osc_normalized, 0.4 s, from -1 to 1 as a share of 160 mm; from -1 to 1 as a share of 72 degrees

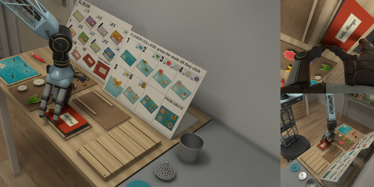R 752 40 874, -1 0 -100, -95 -31 1, 9, tips 0 -18 175, 30 104 172, 0 15 178, -30 103 172. Base. Camera 110 -757 1666, 67 45 -59, 61 -79 10

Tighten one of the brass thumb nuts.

[0.000, 0.003, 0.000, -0.005, 0.001, -0.444, 0.99, 0.000, 0.012, -0.006, 0.000, 0.006, -0.007, 0.000, -0.011, -0.003, 0.000, 0.010, -0.002, 0.000, 0.000, 0.000]
